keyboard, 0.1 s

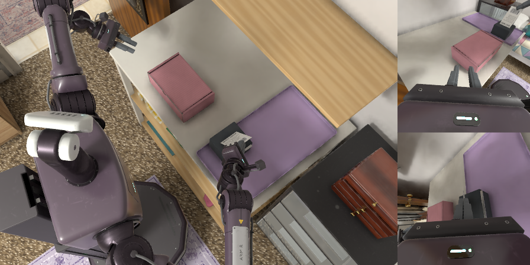R 142 1144 416, 26 57 78, 46 64 -62, 0. L -262 1159 826, 84 51 -17, -19 0 -98, 22. Base. Camera 1312, 0 93 37, 100 0 0

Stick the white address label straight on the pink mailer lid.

R> a9 r8 w11
